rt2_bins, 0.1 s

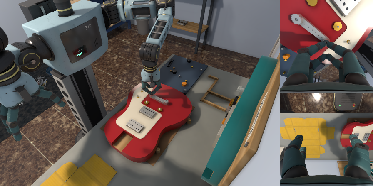R 353 -361 321, 0 0 -100, 0 100 0, 112, tips 19 -66 131, 19 66 131, -19 66 131, -19 -66 131. L 407 92 82, -5 6 -100, -77 -64 0, 2, tips 18 8 131, 19 -10 131, -19 -6 130, -19 6 130. Base. Camera 776 -415 684, -47 53 -71, 80 60 -7

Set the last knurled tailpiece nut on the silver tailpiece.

0 128 128 128 128 128 128 0 128 128 128 128 128 128 128 128 128 128 128 128 131 129 128 129 128 85 255 128 128 128 128 128 128 128 128 128 128 128 128 128 128 128
